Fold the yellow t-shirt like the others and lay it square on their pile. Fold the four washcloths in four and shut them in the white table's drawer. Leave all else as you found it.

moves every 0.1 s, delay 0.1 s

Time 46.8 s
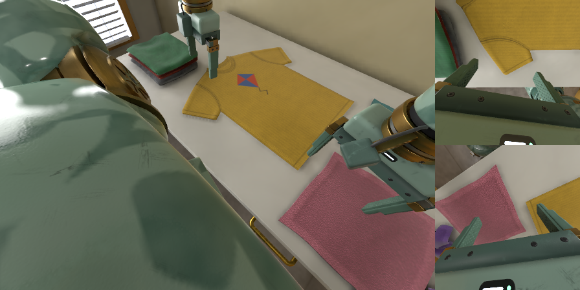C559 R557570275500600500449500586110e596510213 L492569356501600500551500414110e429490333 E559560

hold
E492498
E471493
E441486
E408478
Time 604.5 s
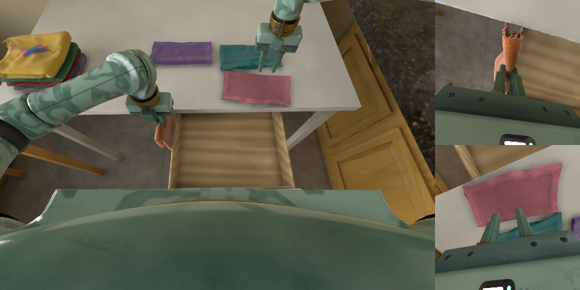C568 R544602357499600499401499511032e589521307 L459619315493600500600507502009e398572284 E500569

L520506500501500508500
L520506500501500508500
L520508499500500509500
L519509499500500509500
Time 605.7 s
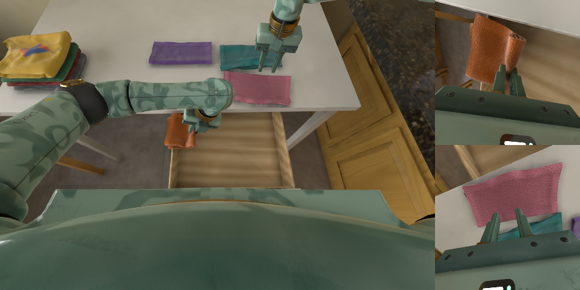C568 R544602357499600499401499511032e589521307 L480634315455590500590545502009e436572301 E500569

L515514499501500508500
L515514499501500507500
L515514499500501507500
L515515499500501506500
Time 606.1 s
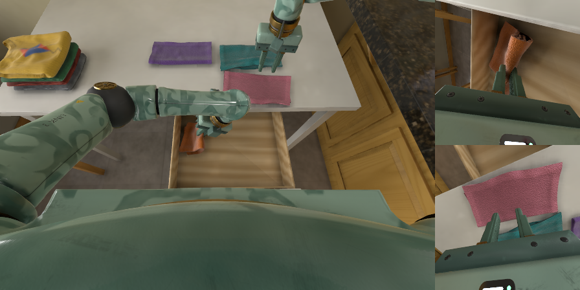C568 R544602357499600499401499511032e589521307 L487640316445584500584555502009e450574300 E500569

L515515498
L515515498500500501500
L515516499
L515516499
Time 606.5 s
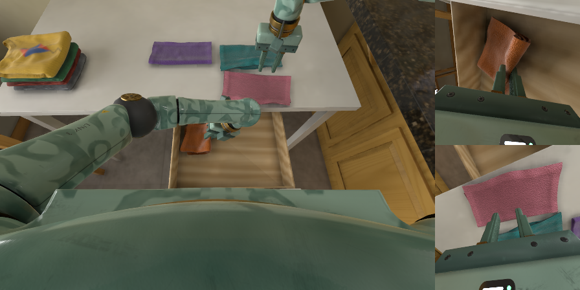C568 R544602357499600499401499511032e589521307 L493647315443582500582557502009e461578295 E500569

L512512499
L509507499
L505503500
L501501500
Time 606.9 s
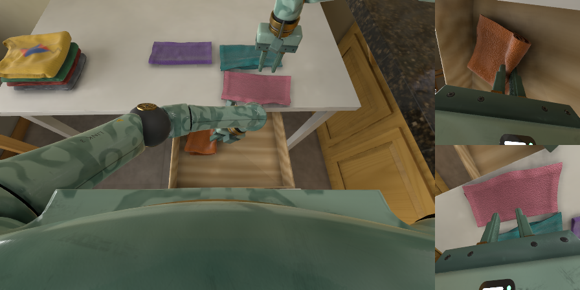C568 R544602357499600499401499511032e589521307 L497651316443582501582557502009e466580292 E500569

hold
hold
L500500499500500500515
hold
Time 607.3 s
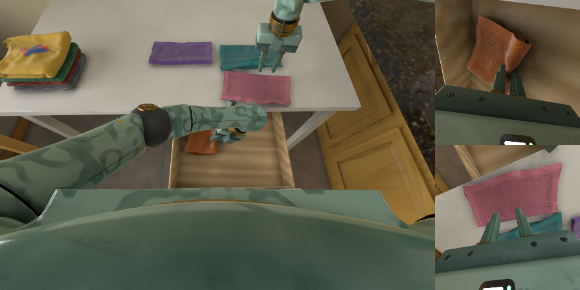C568 R544602357499600499401499511032e589521307 L497651316443582501582557502024e466580292 E500569

L500499500
L500499500
hold
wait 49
L507499500
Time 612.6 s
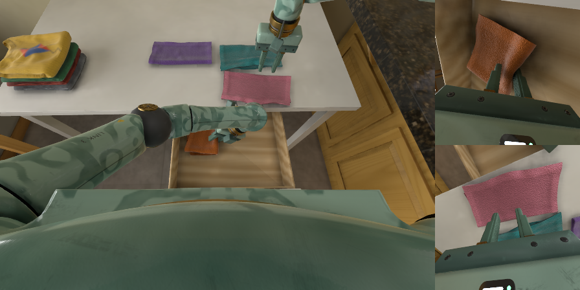C568 R544602357499600499401499511032e589521307 L497651316443582501582557502024e466580292 E500569

L514499499500500499500
L522497499500500495500
L526494500500500491500
L519487500500499488500
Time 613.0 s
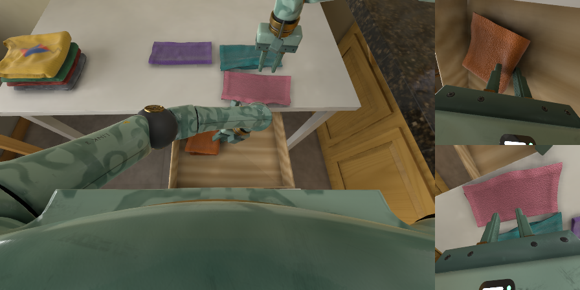C568 R544602357499600499401499511032e589521307 L504651316447585500585553502024e471578291 E500569

L507479500500500487500
L499474501500500488500
L496472501500500489500
L495472501500500491500
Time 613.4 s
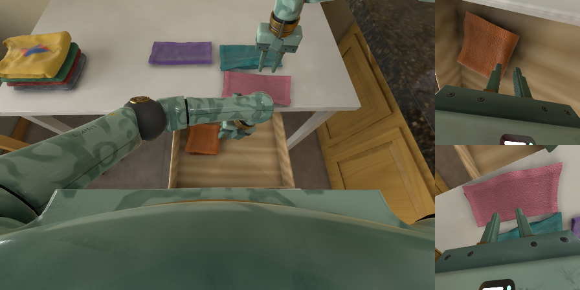C568 R544602357499600499401499511032e589521307 L508642315463593500593537501024e459576297 E500569

L494472501500499491500
L493473500500499490500e471494508
L490474500500500490500e470496505
L485477501499500492500
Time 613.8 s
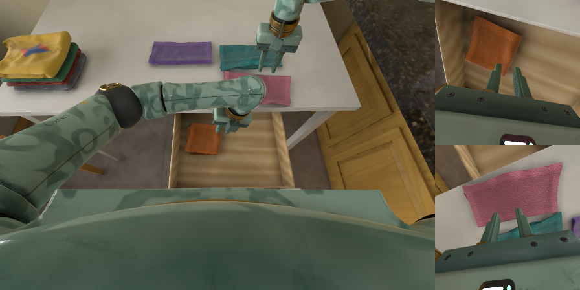C568 R544602357499600499401499511032e589521307 L505630315477597501597523502024e446573301 E500569

L480480503499500495500
L477483503500500496500
L476486504500500496500
L475488504500500497500
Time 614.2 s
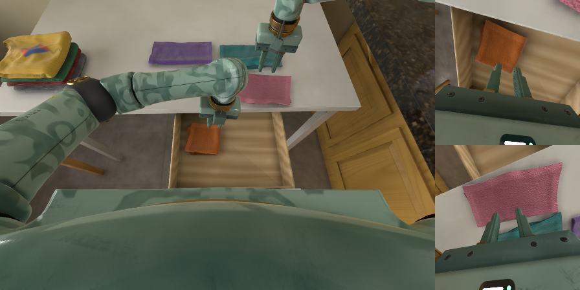C568 R544603357499600499401499511032e589521307 L497622316486599501599514502024e433570302 E500569

L474488504500500497500
L473489504500500497500e471498494
L473491505499500497500e472500492
L473491505499500497500e472498491
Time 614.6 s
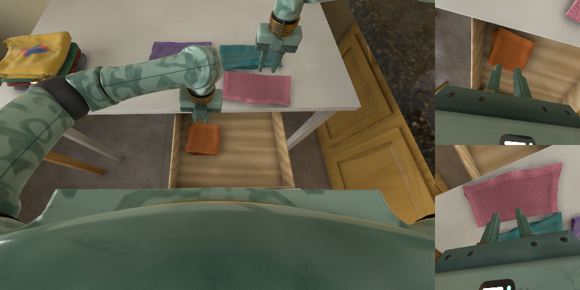C568 R544602357499600499401499511032e589521307 L486617318491600500600509501024e420569299 E500569

L473490506500500497500e473496491
L473490506500499497500
L474491506500499497500
L474490507500500497500
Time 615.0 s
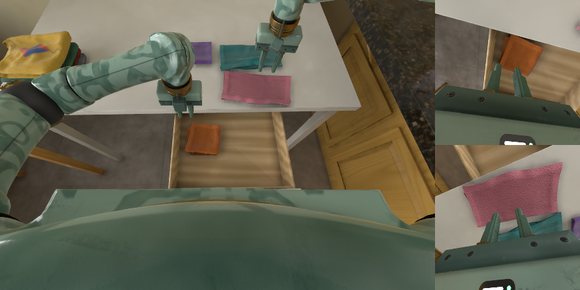C568 R544602357499600499401499511032e589521307 L474613321496600500600504502024e408567295 E500569

L474489507500501497500
L475489509
L475489511
L476489514
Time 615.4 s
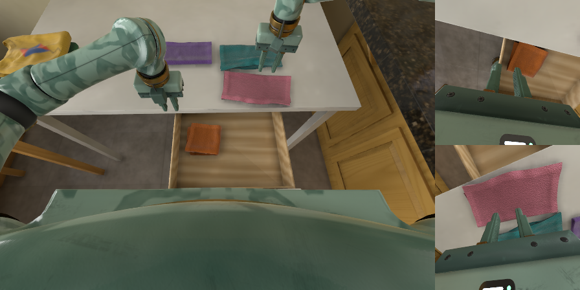C568 R544602357499600499401499511032e589521307 L464608324500600500600500501024e400563291 E500569

L477490515e491494496
L478490516e493496496
L478490517
L479491518
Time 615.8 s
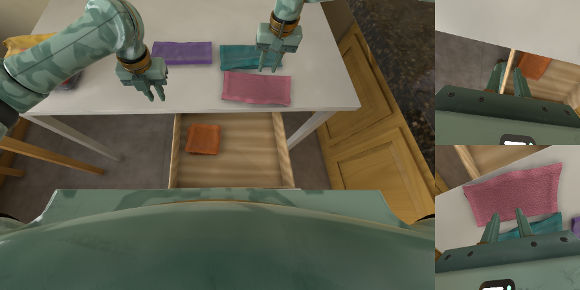C568 R544602357499600499401499511032e589521307 L454604331500600500600500501024e396561290 E500569

L481491518
L485493514
L489495510
L494497505
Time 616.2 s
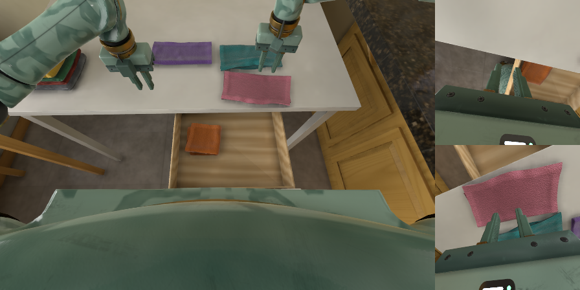C568 R544602357499600499401499511032e589521307 L446601338500600500600500501024e395559290 E500569

hold
hold
hold
R498505500500500500536
R496511501
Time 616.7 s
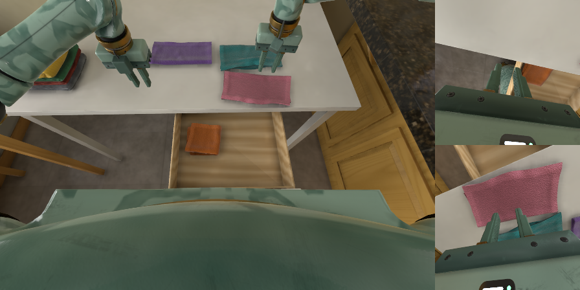C568 R544603357499600499401499511036e588522307 L445600339500600500600500501024e394558290 E500569

R494517502501501499500
R494521502
R496524500501501500500
R498525500
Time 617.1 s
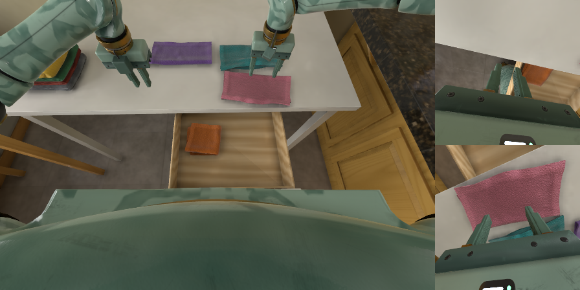C568 R542611358500600499401500512068e585527309 L445600339500600500600500501024e395558290 E500569

R499525500
R499524500
R499519499
R500513499
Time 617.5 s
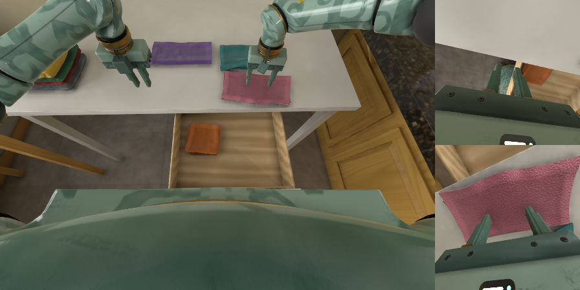C568 R541621358500600499401500512068e583534309 L445600339500600500600500501024e395558290 E500569

hold
R500501499
hold
hold
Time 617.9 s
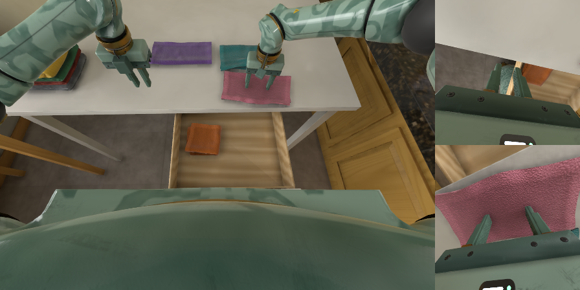C568 R541624358500600500401500512068e583535310 L445600339500600500600500501024e395558290 E500569

R500500500
R500501500
R500502499
R500503499
R500503499
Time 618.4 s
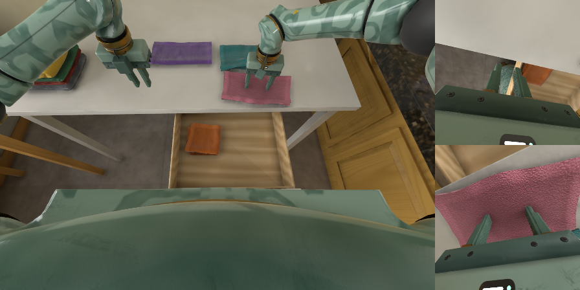C568 R541625358500600500401500512068e583536310 L445600339500600500600500501024e395558290 E500569

R500503500
hold
R500502499
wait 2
R500502499500500499490
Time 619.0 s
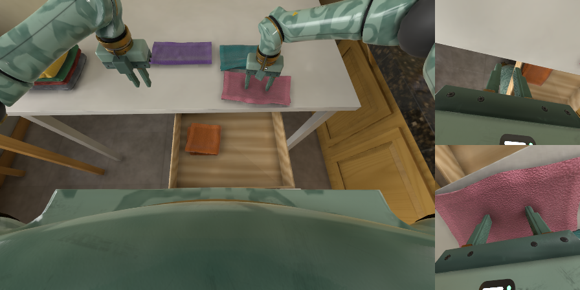C568 R541625358500600500401500512068e582536310 L445600339500600500600500501024e395558290 E500569

R500503499500500499490
R500502500500500500490
R501502500500500500490
R501503499500500500490
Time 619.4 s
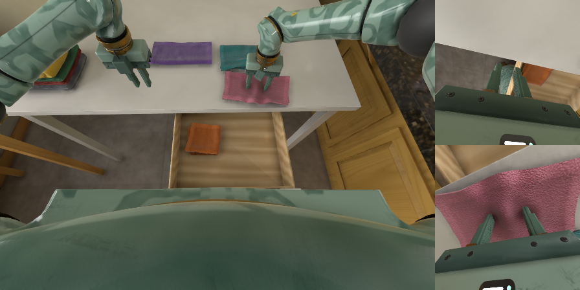C568 R541625358500600500401500512049e582536310 L445600339500600500600500501024e395558290 E500569

R501503499500500500490
R501503499500500500490
R501503499500500500490
R500503499500500500490
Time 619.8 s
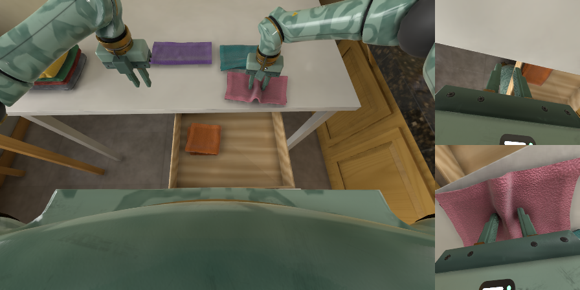C568 R541625358500600500401500513031e583536310 L445600339500600500600500501024e395558290 E500569

R500503499499500499490
R500503499499500499490
R501503499500500500490
R501503499500499500490
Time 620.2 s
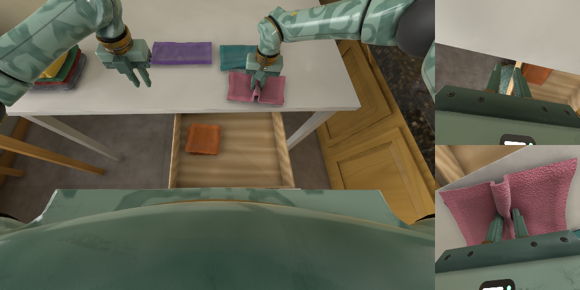C568 R541625358500600500401500513015e582536310 L445600339500600500600500501024e395558290 E500569

R501503499500499500493
R500503499500500500493
R500503499500500500494
R500503499500500500495
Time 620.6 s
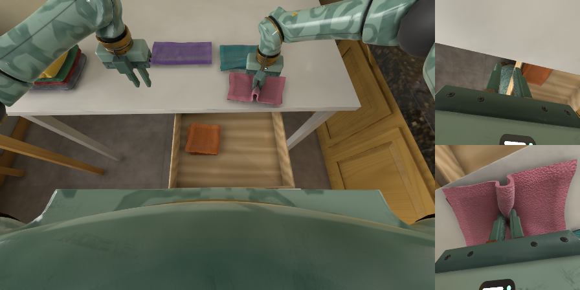C568 R541625358500600500401500512010e582536310 L445600339500600500600500501024e395558290 E500569

R500503499499500500495
hold
hold
hold
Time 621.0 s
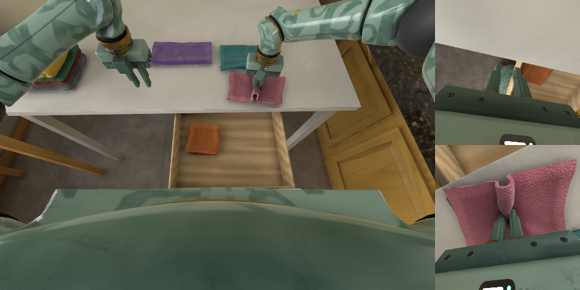C568 R541625358500600500401500512010e582536310 L445600339500600500600500501024e395558290 E500569

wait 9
R500496499
R500488499
R500478499
R500471499
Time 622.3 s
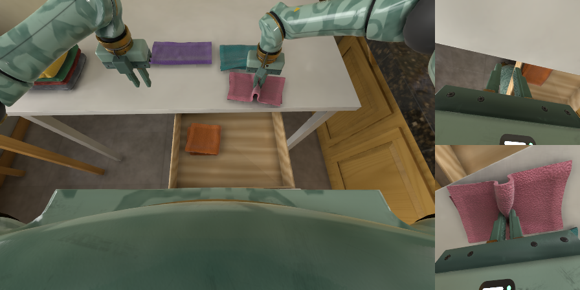C568 R541620358500600500401500512009e583533309 L445600339500600500600500501024e395558290 E500569

R500469498
R501469498500500499500
R501469498
R502469497
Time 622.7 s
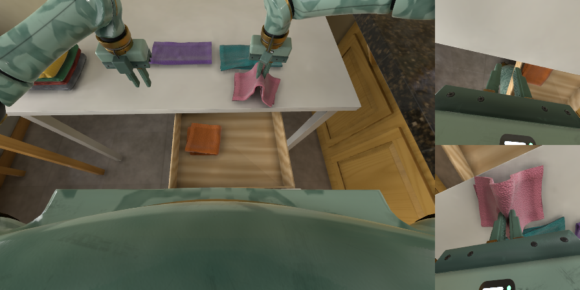C568 R541607358500600500401500512009e586524308 L445600339500600500600500501024e395558290 E500569

R503469495
R504471494
R509476488500499500500
R514481483500498500500
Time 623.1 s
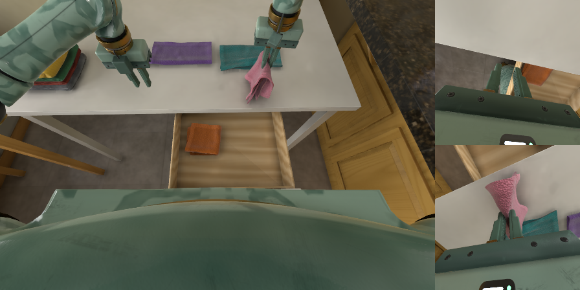C568 R543595355500600500401500511009e591516305 L445600339500600500600500501024e395558290 E500569

R518486480500498500500
R520490478499497500500
R520493478499497500500
R521495478499498500500
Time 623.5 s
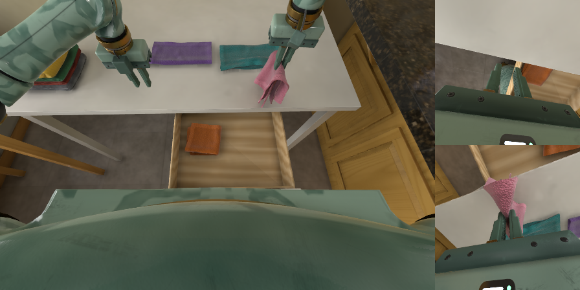C568 R551591346500600500400500508009e601512299 L445600339500600500600500501024e395558290 E500569

R521496477500498500500
R521497477500497500500
R521499477
R521501478499498500500
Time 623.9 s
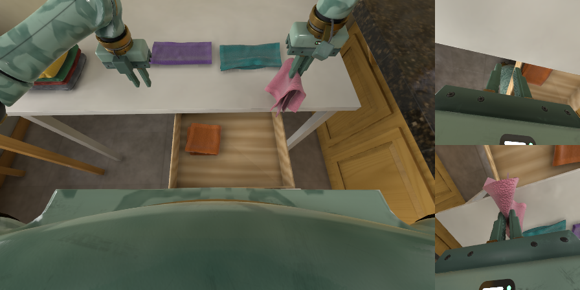C568 R561590336500600501400500504009e612510291 L445600339500600500600500501024e395558290 E500569

R521504479499498500500
R522505479499497499500
R521507478e522511481
R521508479500498500500e523515479
